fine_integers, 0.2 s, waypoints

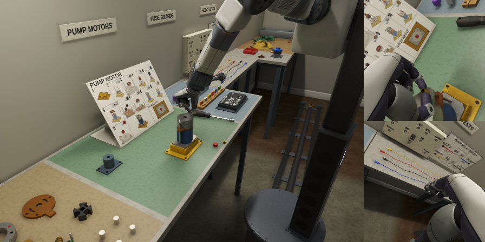R 305 -470 496, 0 0 -100, 100 0 0, 96, tips 15 -12 123, 21 106 124, 4 106 125, -13 107 122, -28 104 102. L 342 480 147, 0 0 -100, -94 33 0, 0, tips 18 -35 106, 19 -56 108, 7 -45 62, -10 -43 56, -22 -42 51. Camera -264 1165 608, 60 -64 -48, -73 -69 0
30499,-46975,49627,22210,22213,0,9600,1492,-1204,12306,2112,10565,12424,394,10633,12532,-1255,10669,12163,-2812,10437,10222,34205,47967,14745,18193,-25596,-39,13,1824,-3531,10637,1858,-5563,10804,658,-4524,6236,-1048,-4314,5564,-2224,-4229,5078

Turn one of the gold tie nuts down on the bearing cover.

30508,-46947,49632,22210,22215,5,9600,1492,-1200,12307,2113,10562,12425,393,10631,12533,-1256,10666,12164,-2813,10435,10223,34201,47971,14745,16715,-26586,-40,10,1976,-5019,9776,2160,-4193,9841,661,-4448,6286,-1070,-4345,5555,-2185,-4227,5067
